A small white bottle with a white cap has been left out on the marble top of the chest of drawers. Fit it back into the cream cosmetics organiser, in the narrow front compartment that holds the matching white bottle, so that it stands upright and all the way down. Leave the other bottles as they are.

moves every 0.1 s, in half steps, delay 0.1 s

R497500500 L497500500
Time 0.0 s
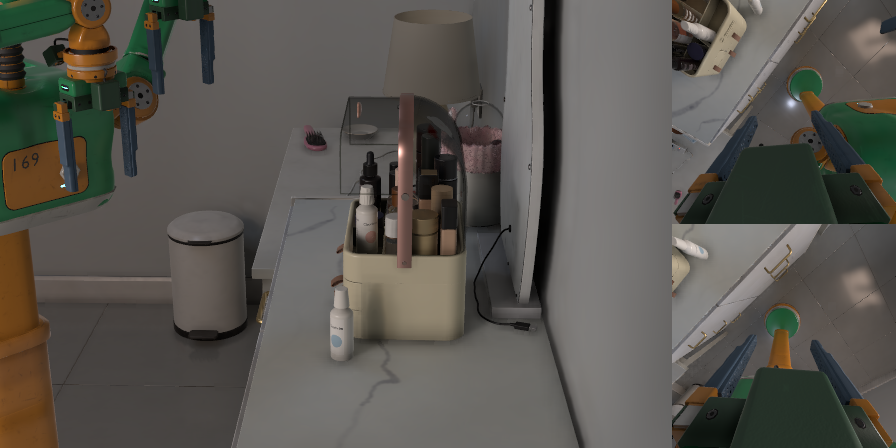C521 R420624611500600500426500433080e375574588 L442605669500600500426500433080e433572711

L506504500494500497500
L520510496487502494500e522522517
L542520492477504487500
L564532485465506479500
L569548474459510477500
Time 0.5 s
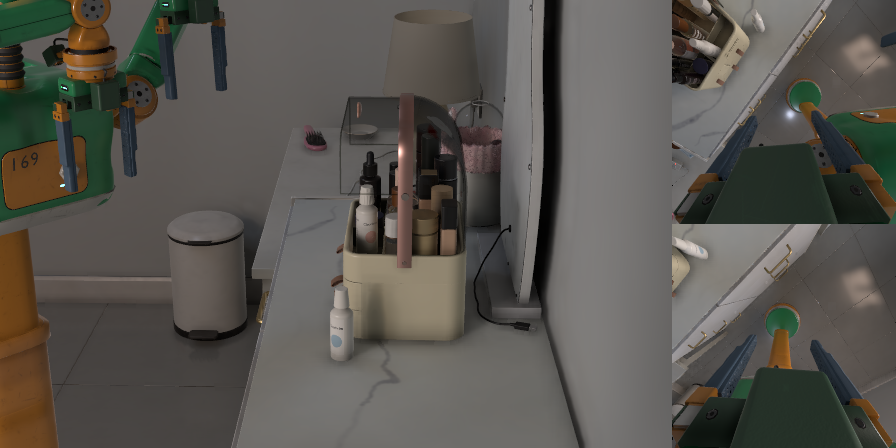C521 R420624611500600501426501433080e375574588 L449609667506599488425497434080e437577714

L561562458459512477500
L542564444464512484500e568612505
L518560435471512490500e549590493
L498558434480510498500e522554496
L483560429486504512500
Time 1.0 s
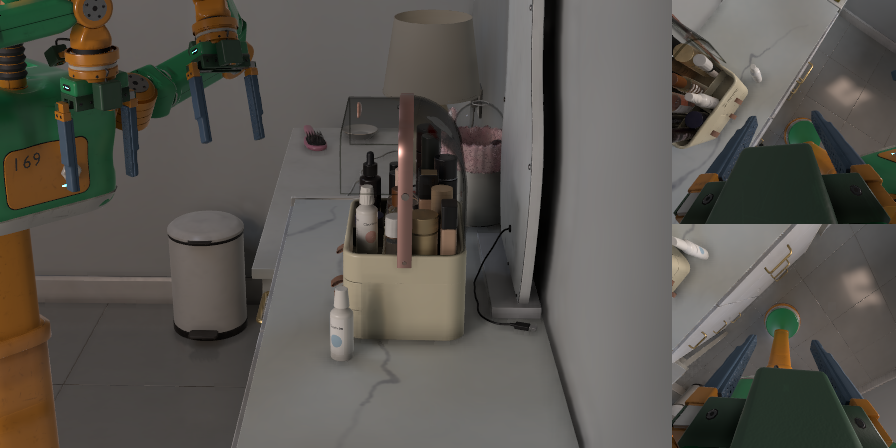C521 R421624611500600500426500433080e375574588 L462625655516589457418487444080e453603719

L479562427490496523500
L484552440496490526500
L491536457500488521500
L495524469502488515500
L497522476505486512500
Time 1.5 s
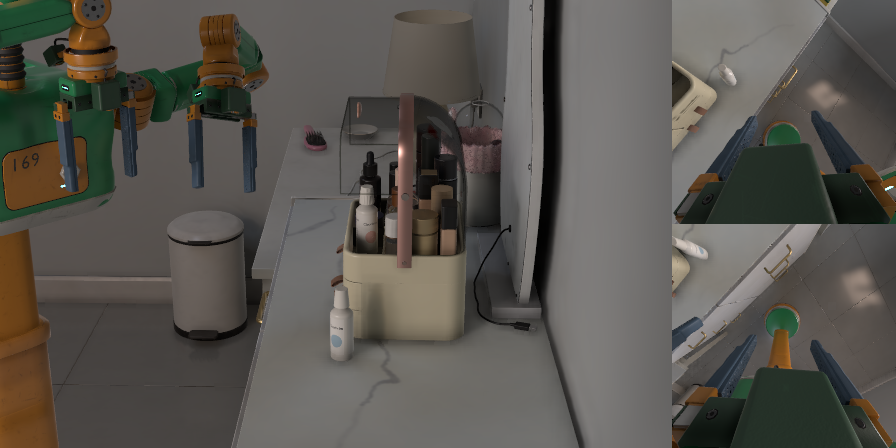C521 R420624611500600500426500433080e375574588 L459638640503589454425471441080e460609713

L500522479506486511500
L503522479508484512500
L506526476511480512500
L510534474513476512500
L515542471518472510500
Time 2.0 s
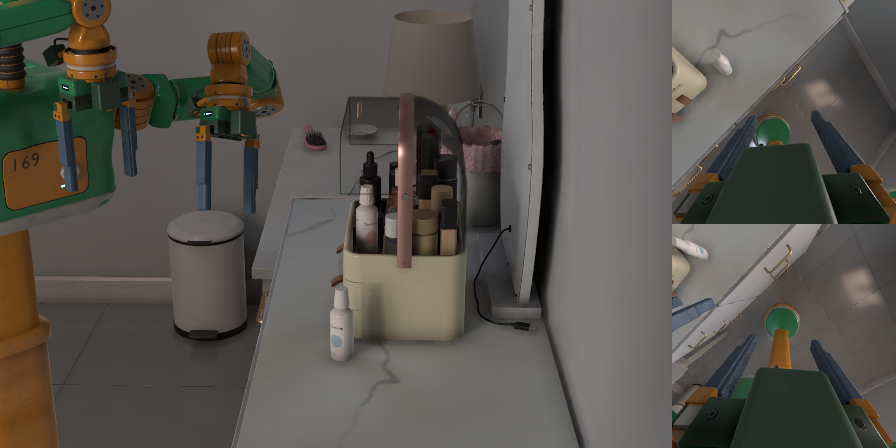C521 R420624611500600500426500433080e375574588 L461645634499592461438469428080e468616701

L521548471522466509500
L527554470526458504500e514516437
L531560474527454500500e508504437
L533562478527454494500e505498443
L533558484526456489500e503496446
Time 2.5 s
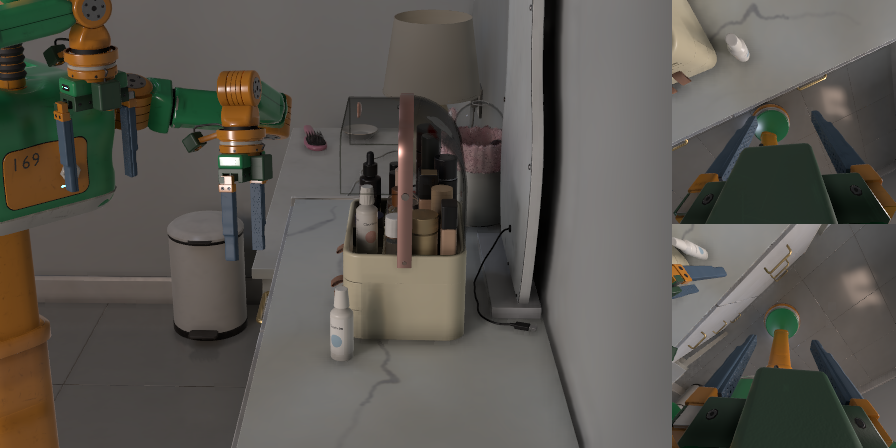C521 R420624611500600500426500433080e375574588 L469660627503599483469485406080e472621684

L533552490525458485500e502488450
L534550493523460483500e497492449
L537548495520460478500e494498449
L538546497520460472500e490500440
L538542497521458465500e485498436
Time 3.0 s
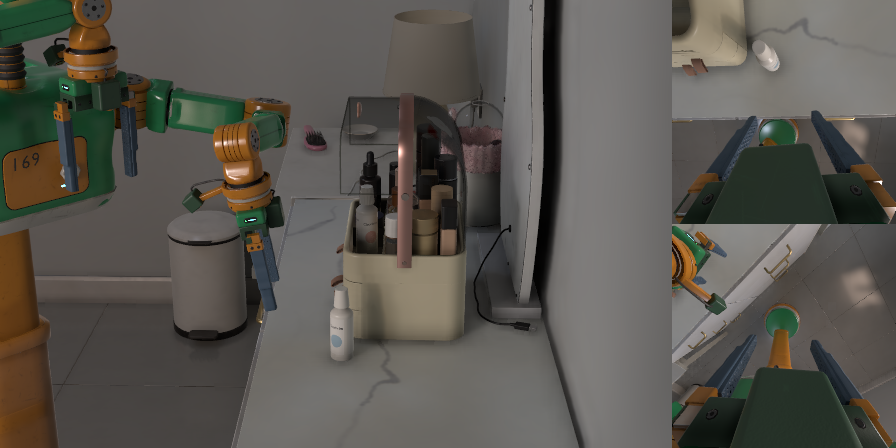C521 R420624611500600500426500433080e375574588 L478673625520597510506509401080e472620670

L538538499520458459500e479498430
L535530500516460455500e475498438
L531522498512464454500e470508441
L524512497506472457500e470510449
L518506498504478460500e471506455
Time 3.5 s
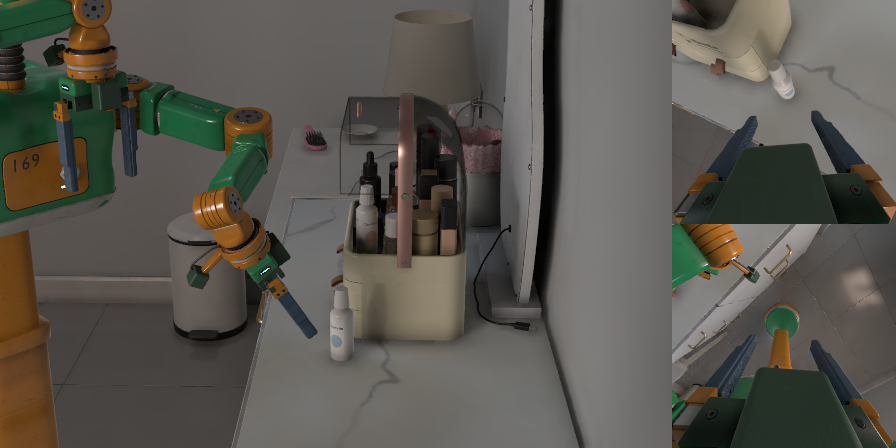C521 R420624611500600500426500433080e375574589 L488681624546581537544515412080e466620653

L513502498501482466500e472506462
L510498498498486472500
L505498497499490477500
L503498497499494483500
L500498500500496492500
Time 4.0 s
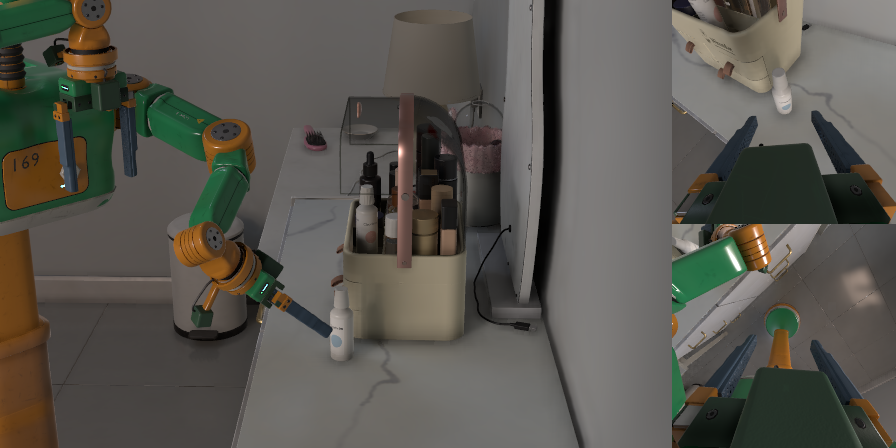C521 R420624611500600500426500433080e375574588 L492681623561566545558502419080e460623644

L499498501
hold
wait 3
L497500503
L496500504
hold
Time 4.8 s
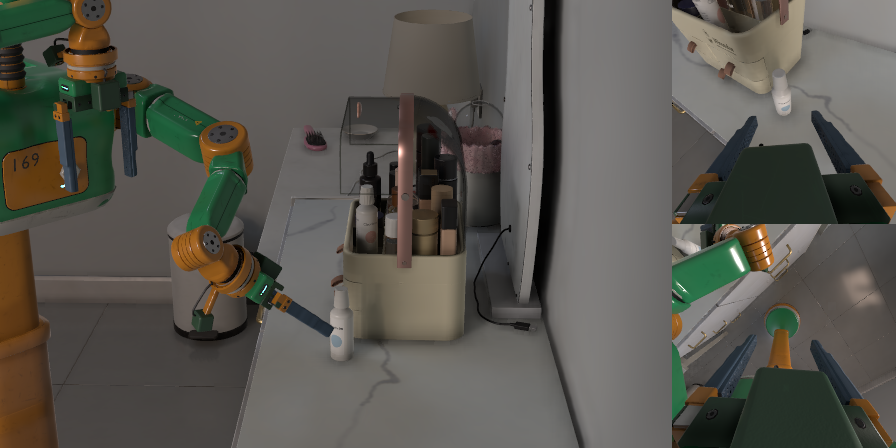C521 R420624611500600501426500433080e375574588 L492681623562564545559500419080e459623643

hold
L499500501
L506506508
L517514518
L533520529
L542524535
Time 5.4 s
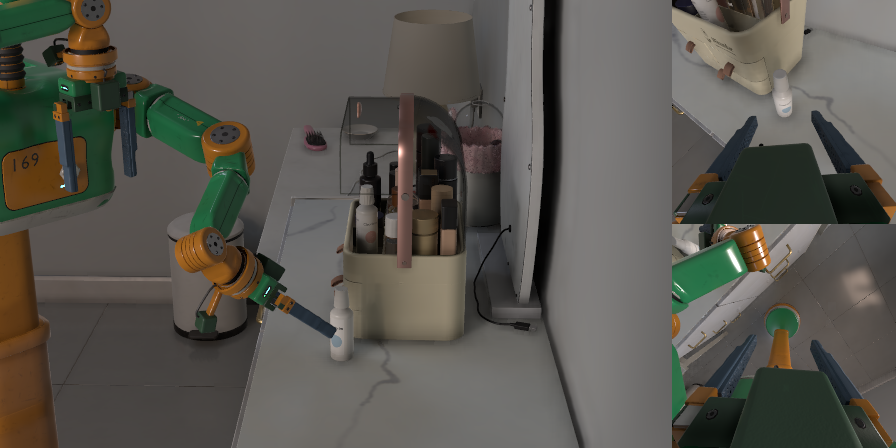C521 R420624610500600501426500433080e375574588 L493682625562564545559500419080e460624644

L543520533
L537516531500500500496
L527510521
L516506515
L507502507499500499496
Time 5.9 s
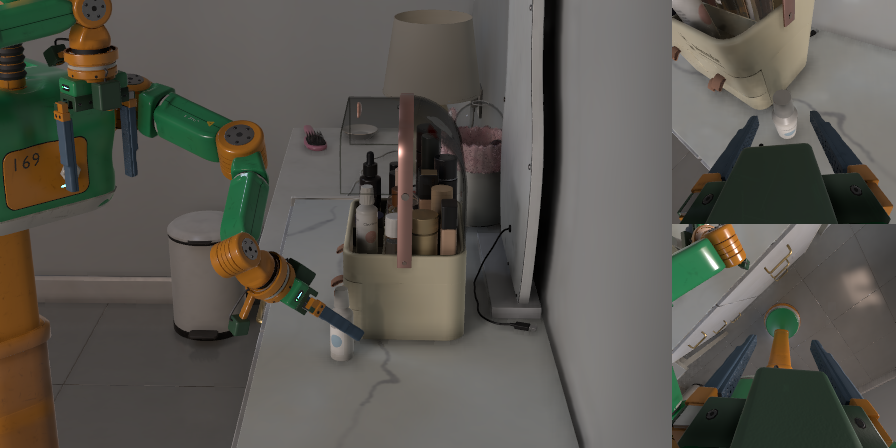C521 R420624611500600500426500433080e375574588 L504688633561564546559501419076e464625650

hold
L497498500500500500496
L496498502
L496498502500500500496
hold
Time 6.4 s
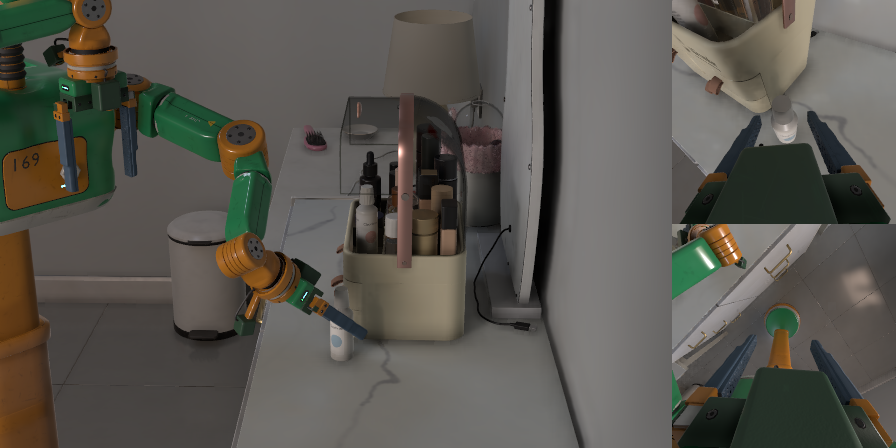C521 R420624611500600500426500433080e375574588 L505688634561565545559500419068e464625651

L499498501500500500496
hold
L497498500501500499496
hold
L496500502500500500496
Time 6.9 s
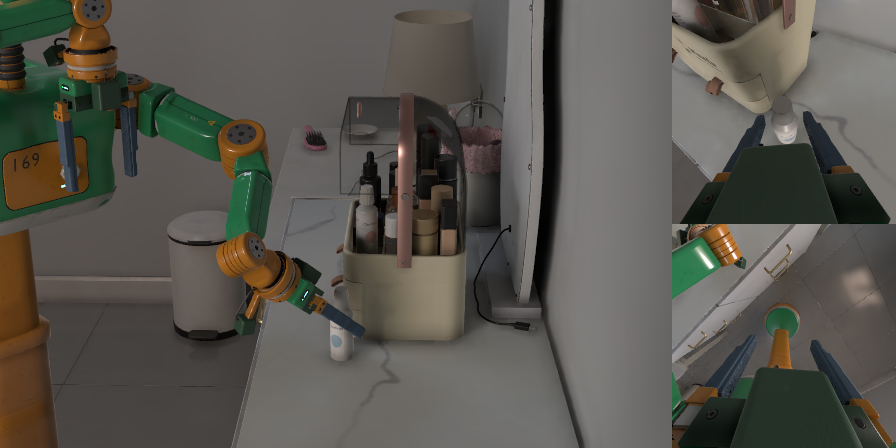C521 R420624611500600500426500433080e375574588 L505688634562564546559501419056e464625651

hold
L497498500499500499496
hold
L499498501500500500496
hold
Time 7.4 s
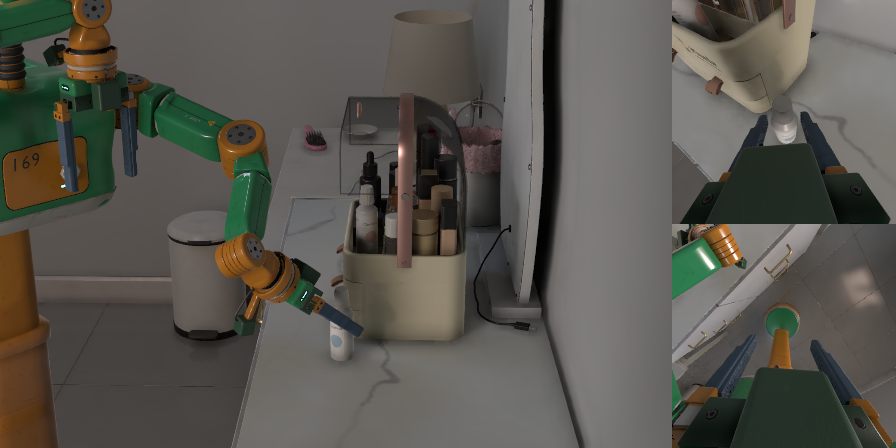C521 R420624611500600500426500433080e375574588 L505688634562564545559500419048e464625651

L496498502500500500496
hold
L496500502500500500496
hold
L497498500500500500496
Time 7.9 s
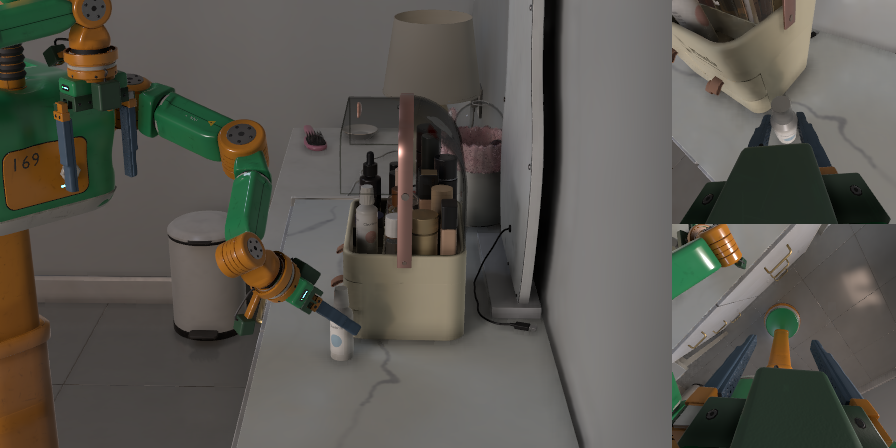C521 R420624611500600500426500433080e375574588 L505688634562564545559500419036e464625651

L497498500
L499498501500500500496
hold
hold
hold
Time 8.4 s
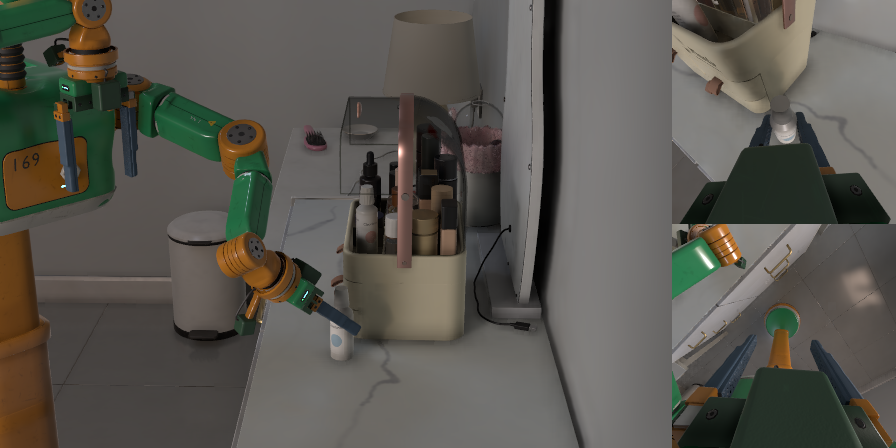C521 R420624611500600500426500433080e375574588 L505688634561565545559501419034e464625651

hold
hold
hold
L494498500
hold
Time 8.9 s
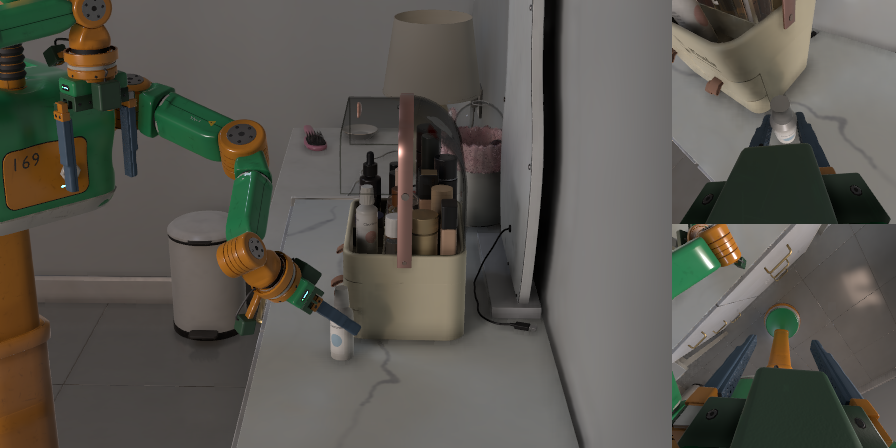C521 R420624611500600500426500433080e375574588 L505688634561565545559501419034e464625651

hold
hold
L496484502
L495468503
L486446509500502497500
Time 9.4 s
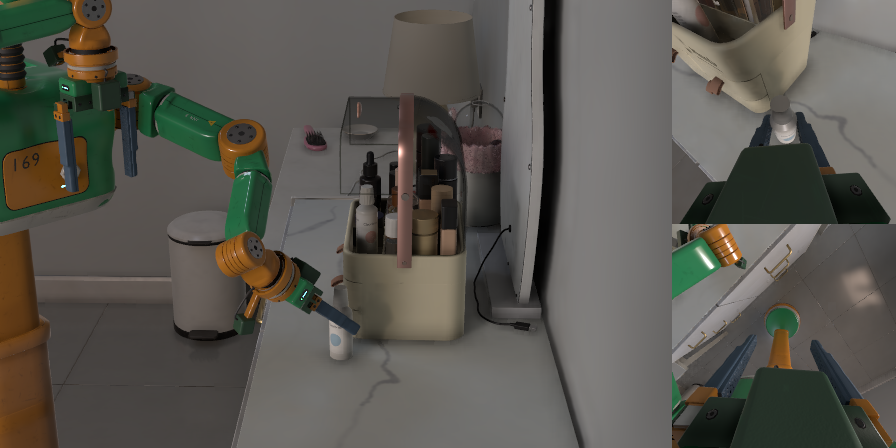C521 R420624611500600500426500433080e375574588 L505687634561565545559500419034e465625652

L478428518500504497500
L466414529501514499500e525438538
L458410538503522500500e520422547
L456410549504528498500e511412553
L459414557504528498500e502414561
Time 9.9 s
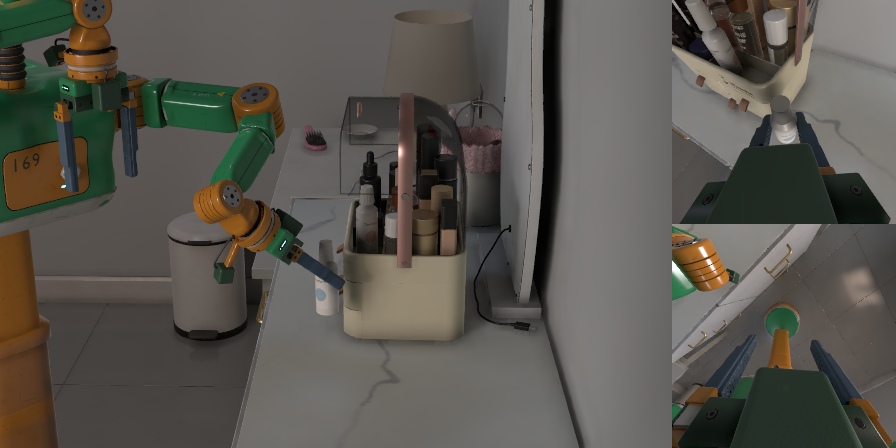C521 R420624611500600501426500433080e375574588 L498669638566565537550499413034e470611661

L471420565504526498500e497432575
L487426566504522498500
L509444556503520497500
L524460545503516497500
L527478530503512497500
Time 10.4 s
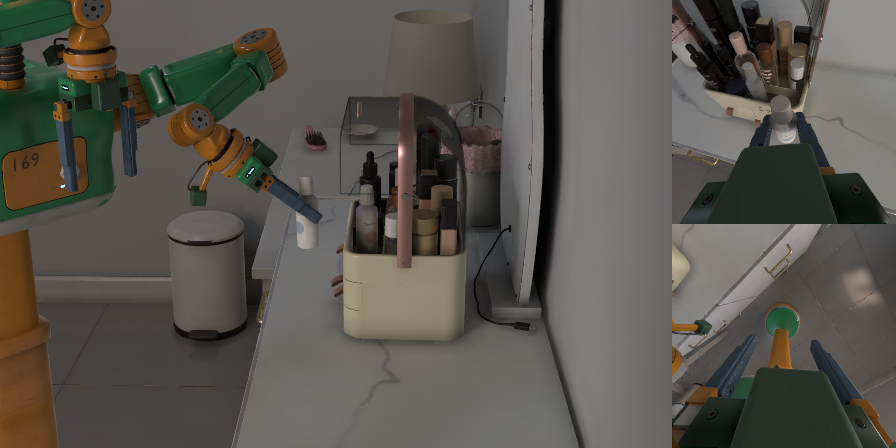C521 R420624611500600501426500433080e375574588 L493650653573565520527499404034e470597684

L522488514503508497500
L512494505
hold
hold
hold
